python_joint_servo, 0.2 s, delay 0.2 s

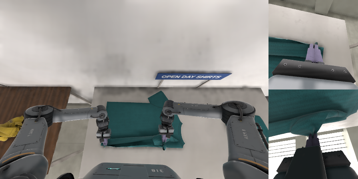R joints 61 39 -116 105 -73 9 153, 125 -225 893, -73 -2 -68, 3 -100 0, 4. L joints 48 41 -109 102 -73 1 151, 83 221 853, -73 -2 -68, -2 100 0, 3. Torso joints 571. Base. Head 2 69. Camera 216 2 1678, 36 1 -93, 3 -100 0
right.servo_j([1.059, 0.685, -2.020, 1.841, -1.283, 0.150, 2.676])
right.gripper.move(0.004)
left.servo_j([0.840, 0.718, -1.902, 1.782, -1.272, 0.016, 2.638])
left.gripper.move(0.003)
torso.move(0.571)
base.move(0.000, 0.000, 0.000)
head.move(0.032, 1.200)

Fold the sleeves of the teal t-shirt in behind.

right.servo_j([1.084, 0.561, -2.114, 1.645, -1.305, 0.396, 2.573])
right.gripper.move(0.006)
left.servo_j([0.898, 0.596, -2.018, 1.598, -1.288, 0.272, 2.566])
left.gripper.move(0.000)
